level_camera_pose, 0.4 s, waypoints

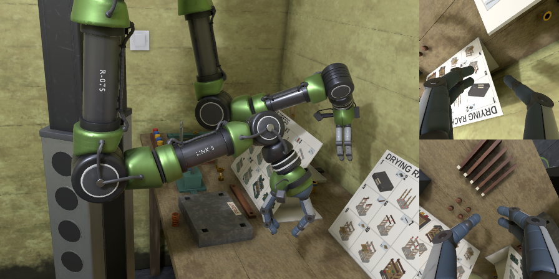R 193 507 791, 0 100 0, -94 0 35, 29, tips 0 -24 146, 12 23 146, -12 22 146. L 426 446 1119, 21 97 -8, 41 -2 91, 52, tips 0 35 145, 12 -34 146, -12 -34 147. Base. Camera 700, 2 36 93, 100 -5 0
R548627448500600500406500535029t500500500i500500500m500500500 L607612530521597492541498591052t500500500i500500500m500500500 B500500500

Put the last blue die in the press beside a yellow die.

R548627448500600500407500536030t500501500i500499500m500499499 L617625560519598501477504597051
